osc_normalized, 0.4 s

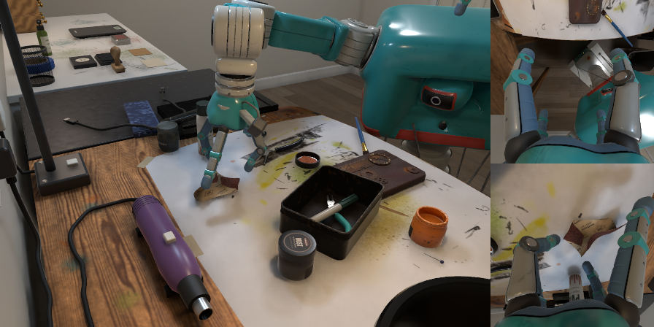R 595 -443 42, -1 -7 -100, -10 -99 7, 52, tips 0 -33 123, 94 0 110, 0 33 123, -93 0 111. L 417 -39 277, 0 0 -100, 0 -100 0, 126, tips 0 73 123, 73 0 123, 0 -73 123, -73 0 123. Camera 1125 -276 369, -83 -22 -52, -26 96 1

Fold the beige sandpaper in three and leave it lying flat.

[0.004, -0.073, -0.021, -0.024, 0.011, -0.011, 0.22, 0.000, 0.007, 0.000, 0.000, 0.000, 0.000, 0.000, -0.016, 0.000, 0.000, 0.000, 0.000, 0.000, 0.000, 0.000, 0.000, 0.000, 0.000, -1.00, 0.000, 0.000, 0.000, 0.000, 0.000, 0.000, 0.000, 0.000, 0.000, 0.000, 0.000, 0.000]
